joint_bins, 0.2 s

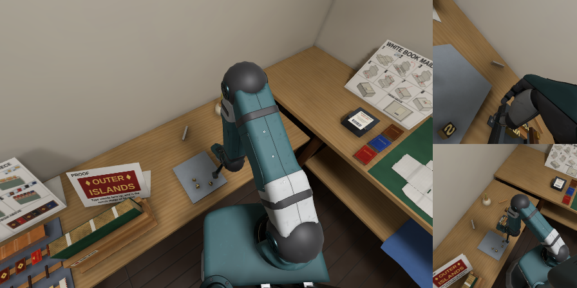R joints -19 55 133 -52 -11, 458 146 84, 16 -7 -98, 88 46 11, 13, tips 15 28 124, 15 66 126, 6 45 71. Torso joints 785. Base. Head -2 58. Camera 9 171 923, 53 -2 -85, -3 -100 0

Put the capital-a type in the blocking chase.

109 129 138 120 171 36 128 128 128 128 128 128 128 128 129 128 128 128 128 128 128
